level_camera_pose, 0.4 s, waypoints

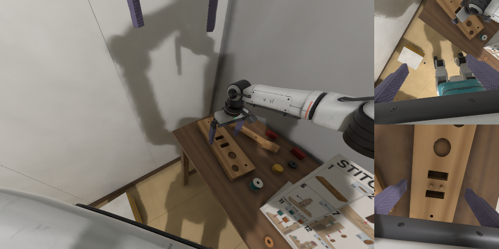R 176 496 377, 0 100 -1, -93 0 -36, 128. L -27 40 293, 0 100 0, 97 0 -26, 128. Base. Head 15 47. Camera 558, 0 73 68, 100 0 0
R544624344500600499407500464128 L493510323500600500597500474128 B500500500 E500500

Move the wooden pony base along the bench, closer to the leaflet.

R544635344500600500407500464128
